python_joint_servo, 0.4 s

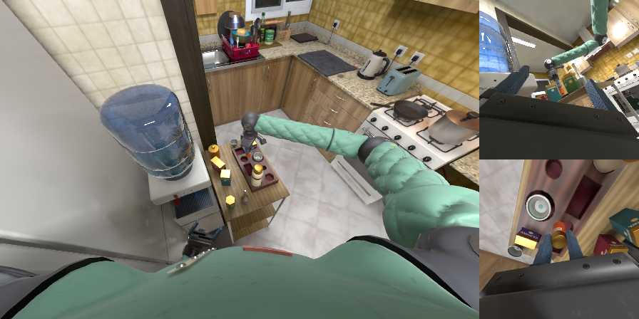R joints 55 36 -77 104 60 -87 7, 699 -99 125, 1 0 -100, -84 54 -1, 27. L joints -31 0 0 91 147 -91 -6, 328 128 16, 41 -54 73, -18 -84 -52, 110. Torso joints 845. Base. Head -4 54. Camera 131 -7 831, 58 -4 -81, -7 -100 0
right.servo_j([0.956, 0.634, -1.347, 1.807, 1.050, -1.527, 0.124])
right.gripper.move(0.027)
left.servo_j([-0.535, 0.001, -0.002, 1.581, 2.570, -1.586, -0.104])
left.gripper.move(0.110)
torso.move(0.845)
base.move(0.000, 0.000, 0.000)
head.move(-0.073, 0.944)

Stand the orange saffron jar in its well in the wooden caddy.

right.servo_j([0.899, 0.793, -1.340, 1.954, 1.040, -1.493, 0.200])
right.gripper.move(0.000)
left.servo_j([-0.533, 0.001, -0.002, 1.578, 2.571, -1.587, -0.104])
head.move(-0.071, 0.942)
